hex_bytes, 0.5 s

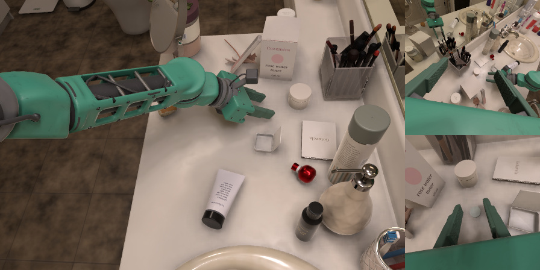R 85 621 493, 73 65 21, 28 0 -96, 44. L 145 315 669, 42 57 -70, -87 5 -49, 104. Base. Camera 642, -9 82 56, 99 11 0

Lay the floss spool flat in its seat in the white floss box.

7AD809868800800800942800800800800800800000800800800
